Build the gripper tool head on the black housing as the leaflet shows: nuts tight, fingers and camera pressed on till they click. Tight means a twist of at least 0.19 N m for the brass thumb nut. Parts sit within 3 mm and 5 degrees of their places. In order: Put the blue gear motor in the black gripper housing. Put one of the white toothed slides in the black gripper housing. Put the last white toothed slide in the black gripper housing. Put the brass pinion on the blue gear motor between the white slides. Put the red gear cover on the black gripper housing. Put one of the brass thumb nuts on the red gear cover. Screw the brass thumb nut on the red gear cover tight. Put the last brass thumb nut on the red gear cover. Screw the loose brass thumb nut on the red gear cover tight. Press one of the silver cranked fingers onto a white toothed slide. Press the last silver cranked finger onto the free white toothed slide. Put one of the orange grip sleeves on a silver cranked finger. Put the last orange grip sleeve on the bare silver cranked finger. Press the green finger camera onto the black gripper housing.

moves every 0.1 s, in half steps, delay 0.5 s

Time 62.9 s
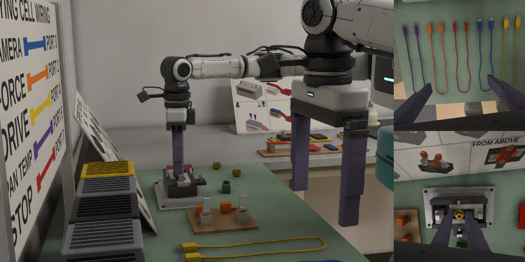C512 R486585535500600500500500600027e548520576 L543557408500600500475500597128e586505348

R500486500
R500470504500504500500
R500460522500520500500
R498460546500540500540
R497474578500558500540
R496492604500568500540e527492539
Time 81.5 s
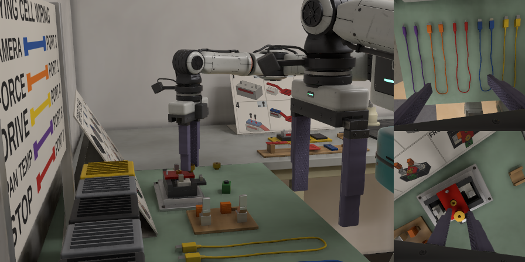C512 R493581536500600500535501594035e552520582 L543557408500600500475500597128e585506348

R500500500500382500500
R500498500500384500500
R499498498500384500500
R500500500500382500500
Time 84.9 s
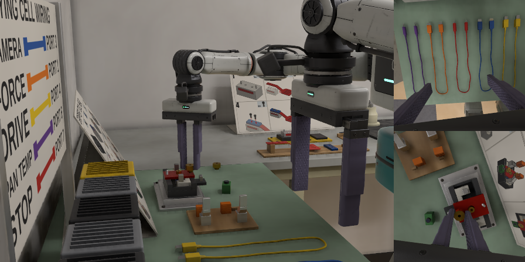C512 R493581536500600500409500541024e552519582 L543557408500600500475500597128e585506348

R500500500500618500500
R500500500500618500500
R498500501500618500500e500500500
R498500501500616500500
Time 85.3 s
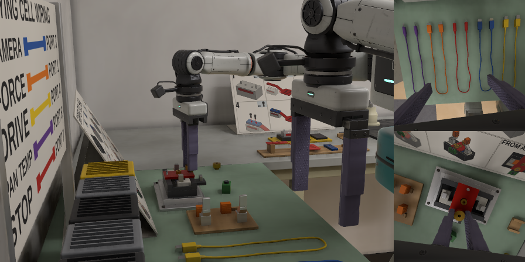C512 R493581536500600500475500597024e552520581 L543557408500600500475500597128e585506348

R498500501500616500500
R500500500500618500500e501498502
R500500500500618500500
R500500500500610500514
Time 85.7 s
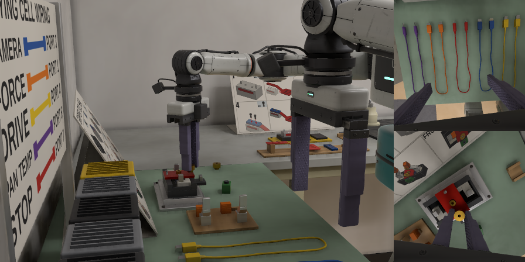C512 R493581536500600500561500579024e552520581 L543557408500600500475500597128e586505348

R500500500500568500510
hold
R500500500500504500500
hold
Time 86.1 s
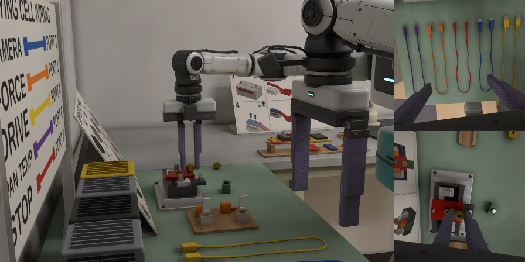C512 R493581535500600500600500502024e552520581 L543557408500600500475500597128e586505348

hold
R500500500500490500500
R500500500500448500500
R500500500500406500500
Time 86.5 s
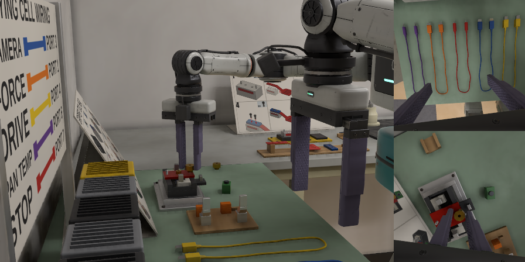C512 R493581535500600500592500462038e552521581 L543557408500600500475500597128e585506348

R500500500500388500500e500494500
R500500500500382500500
R500500500500382500500
R500502500500384500500e500498500
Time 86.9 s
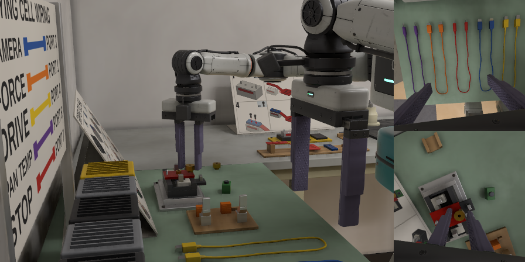C512 R493581536500600500593500464034e552521581 L543557408500600500475500597128e585506348

R500500500500382500500
R501500502500382500500
R500500500500384500500e500498500
R500500500500384500500
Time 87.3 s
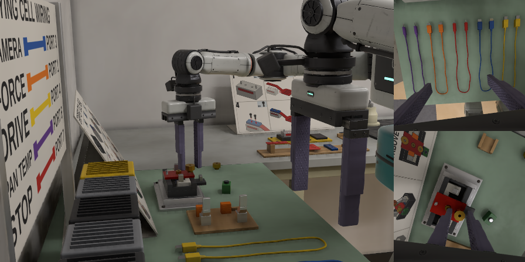C512 R493581536500600500586500552034e552520581 L543557408500600500475500597128e585505348

R500500500500382500500
R500500500500382500500e501492502
R500500500500382500500
R500498500500384500500
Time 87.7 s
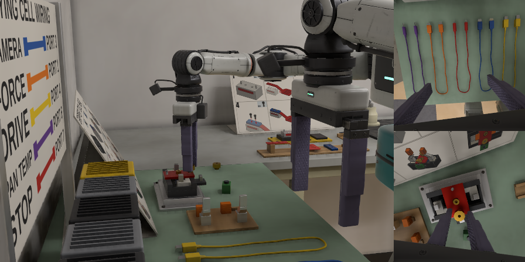C512 R493582536500600500513500599034e552520581 L543557408500600500475500597128e586505348

R500500500500384500500
R500502500501382502500e501494502
R500500500501382502500
R500498500500382500500
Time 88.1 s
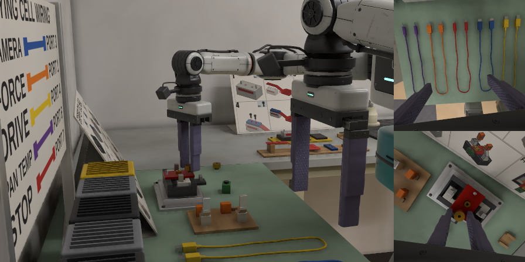C512 R493582536500600500431500572034e552519581 L543557408500600500475500597128e586505348

R500500500500384500500
R500500500500384500500
R500500500500382500500e500496500
R500500500500382500500
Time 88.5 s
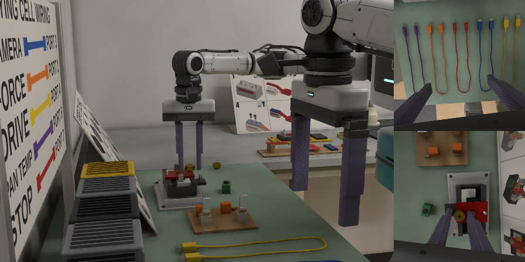C512 R493582536500600500400500491034e552519582 L543557408500600500475500597128e585506348

R500500500500384500500
R500502500500392500479
R500500500500432500500e501492502
R500500500500476500500
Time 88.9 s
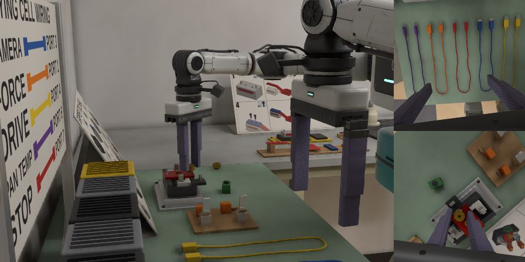C512 R493581536500600500445500416034e552519582 L543557408500600500475500597128e585506348

hold
hold
hold
hold
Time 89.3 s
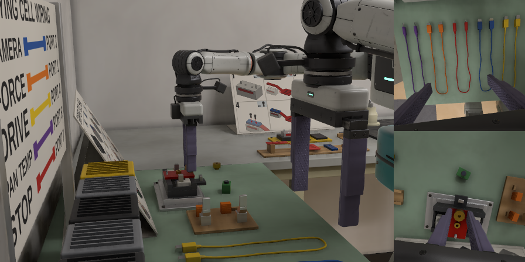C512 R493582536500600500524500403034e552519582 L543557408500600500475500597128e586505348

hold
R500500500500550500500
R500500500500600500500
R500500500498616501500
R500500500498616501500
R500500500500618500500e500496500
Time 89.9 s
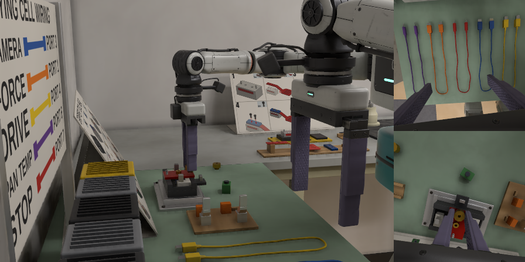C512 R493582536500600500528500404024e552518582 L543557408500600500475500597128e585506348

R500500500500618500500
R500500500500618500500
R500500500500618500500
R500500500500616500500e500498500
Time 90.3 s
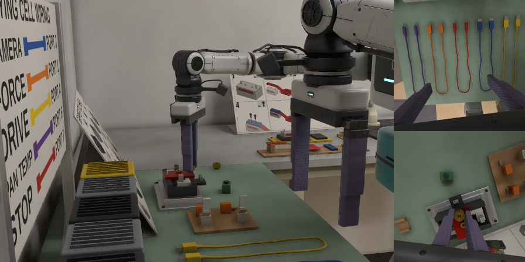C512 R493582536500600500459500409024e552519582 L543557408500600500475500597128e585506348

R500500500500616500500
R500500500500618500500
R500500500500618500500
R500500500500618500500e500500500
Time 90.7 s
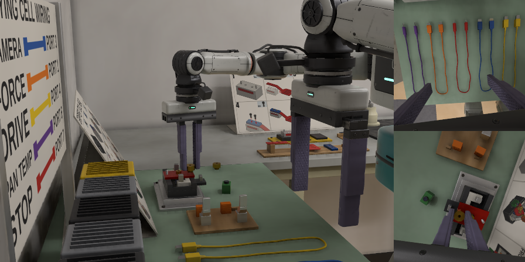C512 R493582536500600500403500476024e552519582 L543557408500600500475500597128e586505348

R500500500500618500500
R500500500500616500500
R500500500500616500500e500500500
R500500500500618500500
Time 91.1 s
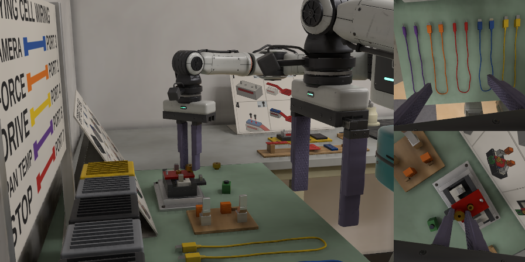C512 R493582536500600500420500561024e552519582 L543557408500600500475500597128e586505348

R500500500500618500500
R500500500500618500500e501496502
R500500500500618500500
R500500500500616500500
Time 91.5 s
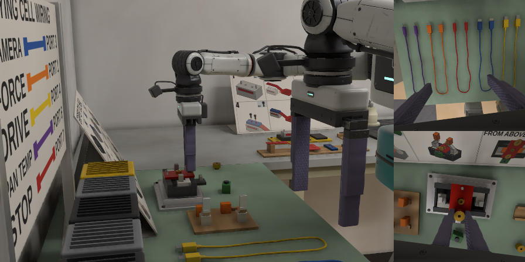C512 R493582536500600500497500600024e552520581 L543557408500600500475500597128e586505348

R500500500500616500500
R500500500500618500500
R500500500500610500515e500498500
R500500500500568500510
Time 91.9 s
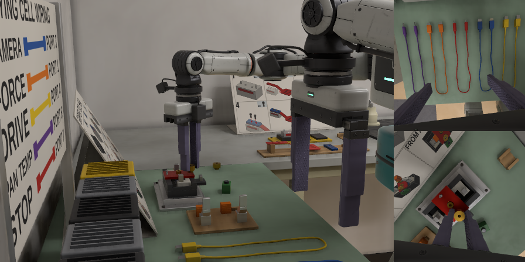C512 R493582536500600500577500564024e552520582 L543557408500600500475500597128e586505348

hold
hold
R500500500500492500500
R500500500500450500500
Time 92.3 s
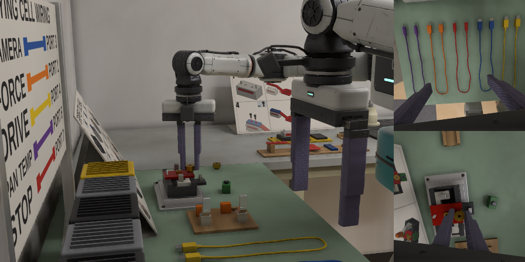C512 R493582536500600500598500481024e552521582 L543557408500600500475500597128e586505348

R500500500500406500500
R500500500500386500500
R500500500500382500500e500496500
R500500500500382500500
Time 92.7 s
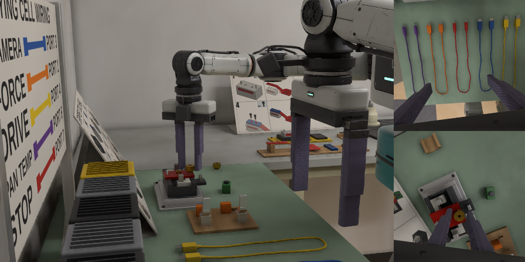C512 R493582536500600500593500462034e552520582 L543557408500600500475500597128e586505348

R500498500500384500500
R500500500500384500500
R500500500500382500500e497492499
R500500500500382500500
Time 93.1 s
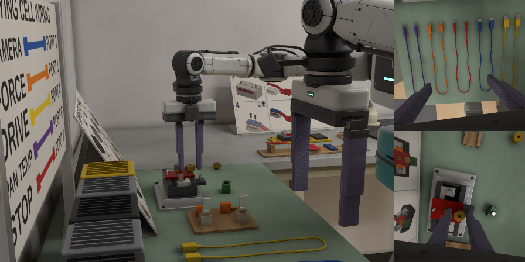C512 R493582536500600500595500531034e552521582 L543557408500600500475500597128e586505348

R500498500500384500500
R500500500500384500500
R500502500500382500500e500496500
R500500500500382500500
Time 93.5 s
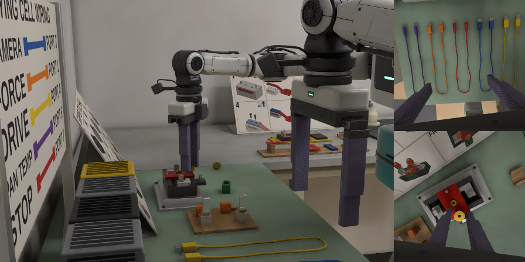C512 R493582536500600500545500589034e552521582 L543557408500600500475500597128e586505348

R500498500501382502500
R500500500501382502500
R500500500500384500500e500496500
R500500500500384500500
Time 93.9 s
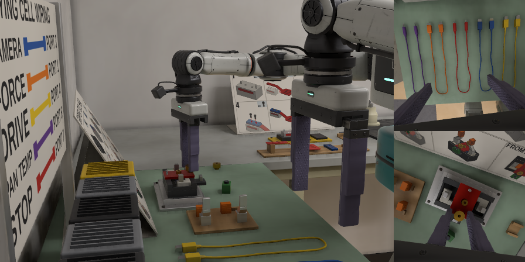C512 R493582536500600500449500586034e552520582 L543557408500600500475500597128e586505348

R499500498500382500500
R500502500500382500500e501494502
R500500500500384500500
R500498500500384500500
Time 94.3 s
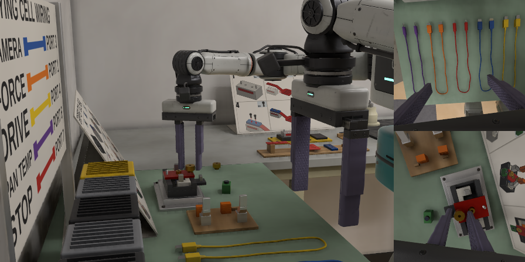C512 R493582536500600500401500513034e552520582 L543557408500600500475500597128e586505348

R500498500500382500500
R498502501500382500500
R500502500500392500479e500496500
R500500500500432500500
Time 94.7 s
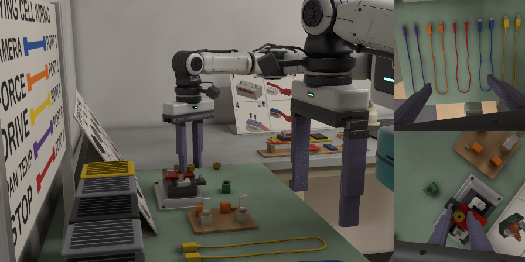C512 R493582536500600500428500431034e552519582 L543557408500600500475500597128e586505348

hold
hold
hold
hold
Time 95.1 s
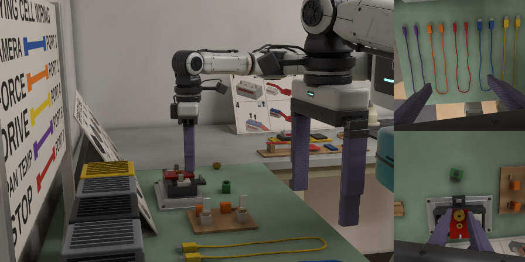C512 R493582536500600500509500400034e552519581 L543557408500600500475500597128e586506348

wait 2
R500500500498550501500
R500500500498600501500
R500500500500616500500e500500500
R500500500500616500500
R500500500500616500500
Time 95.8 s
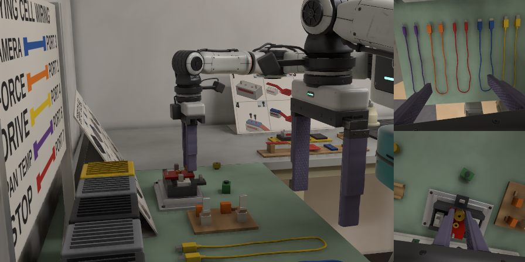C512 R493582536500600500528500404024e552518581 L543557408500600500475500597128e586505348

R500500500500618500500e500500500
R500500500500618500500
R500502500500616500500
R500502500500616500500e500500500
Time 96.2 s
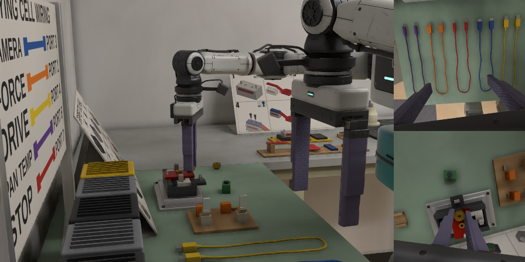C512 R493582536500600500469500405024e552519582 L543557408500600500475500597128e586505348

R500502500500618500500
R500502500500618500500
R500500500500618500500e500500500
R500500500500618500500
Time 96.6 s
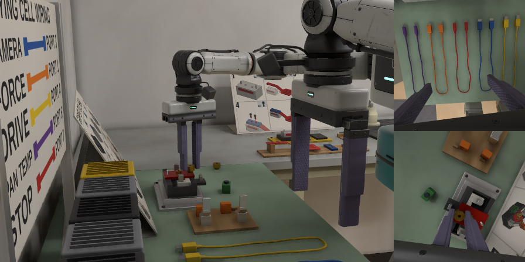C512 R493582536500600500406500465024e552519582 L543557408500600500475500597128e586505348

R500500500500618500500
R500502500500618500500e500500500
R500502500500616500500
R500500500500616500500
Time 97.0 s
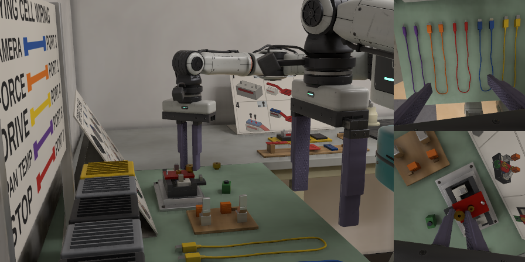C512 R493582536500600500409500541024e552520582 L543557408500600500475500597128e586505348

R500500500500618500500e500502500
R500500500500618500500
R500500500500618500500
R500500500500618500500e501496502
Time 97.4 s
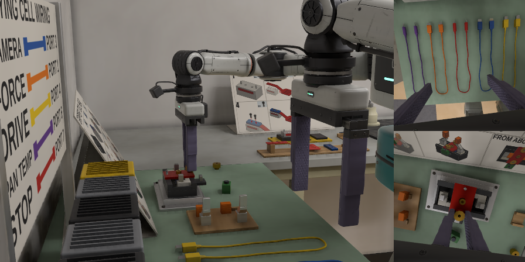C512 R493582536500600500487500599024e552520581 L543557408500600500475500597128e586505348

R500500500500616500500
R500502500500616500500
R500502500500610500515
R500500500500568500510
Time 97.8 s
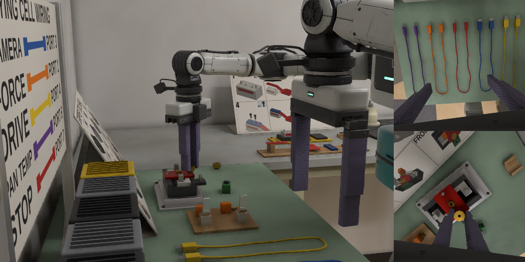C512 R493582536500600500569500572024e552520581 L543557408500600500475500597128e586505348

R500500500500524500500
hold
hold
hold
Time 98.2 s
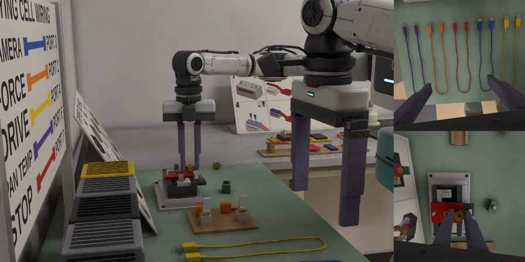C512 R493582536500600500600500502024e552520582 L543557408500600500475500597128e586506348

R500500500500490500500
R500500500500450500500
R500500500500406500500e500494500
R500500500500386500500
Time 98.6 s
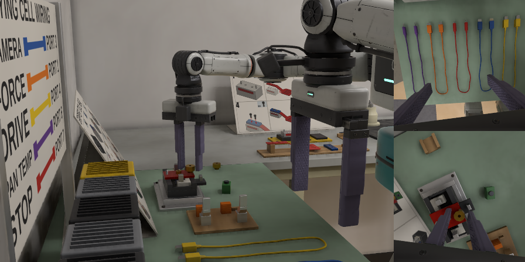C512 R493582536500600500592500461034e552521581 L543557408500600500475500597128e585506348

R500500500500382500500
R500502500500382500500
R500500500500382500500e501492502
R500500500500384500500
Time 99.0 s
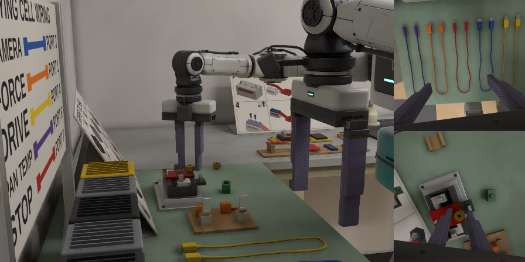C512 R493582536500600500597500477034e552521581 L543557408500600500475500597128e585506348

R500498500500384500500
R500500500500382500500
R500500500500382500500e500496500
R500500500500384500500
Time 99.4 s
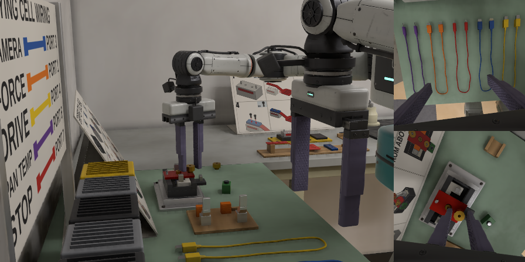C512 R493582536500600500579500561034e552521581 L543557408500600500475500597128e586505348

R500500500500384500500
R500502500500382500500
R500500500500382500500e500496500
R500500500501382502500
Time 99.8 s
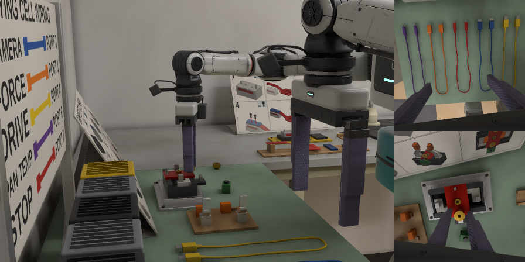C512 R493582536500600500502500600034e552520582 L543557408500600500475500597128e586506348

R500498500501384502500
R500500500500384500500e501492502
R500500500500382500500
R498500501500382500500
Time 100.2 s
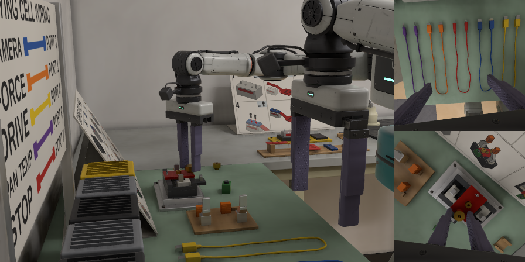C512 R493582536500600500431500572034e552520582 L543557408500600500475500597128e586505348

R500500500500382500500
R500500500500384500500
R500500500500384500500e503494503
R500500500500382500500
